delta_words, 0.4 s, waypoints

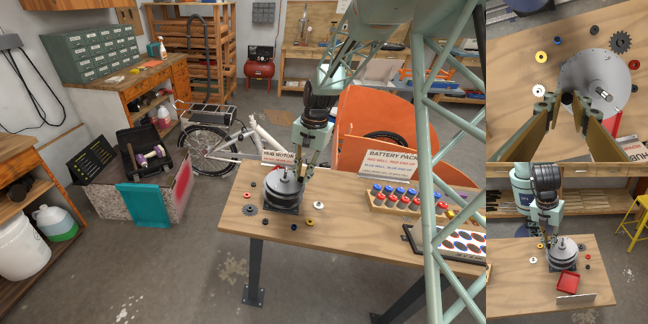R 238 580 669, 0 100 0, -82 0 57, 23. Base. Camera 732, 0 60 80, 100 0 0

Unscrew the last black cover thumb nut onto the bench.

R up 15 cw 1 close 23 B500500500
